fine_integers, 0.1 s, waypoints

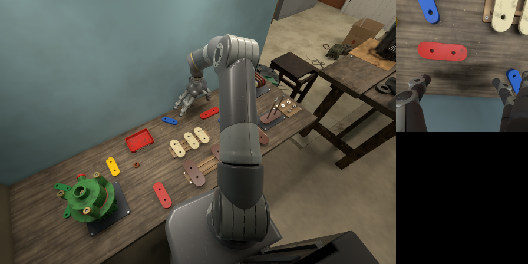R 702 -158 65, -1 2 -100, -20 98 2, 142, tips 0 -84 176, 30 125 156, 0 82 178, -30 125 156. Base. Head -23 55. Camera 7 128 852, 53 -22 -82, -39 -92 0
70241,-15786,6522,3090,-31223,-249,14248,0,-8416,17552,3034,12522,15632,0,8162,17838,-3034,12520,15634,0,0,0,-3993,9583

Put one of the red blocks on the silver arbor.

67941,-18742,6561,3075,-31225,-253,14139,0,-8403,17560,3034,12626,15610,0,8152,17846,-3034,12624,15611,2,0,-2,-3872,9518
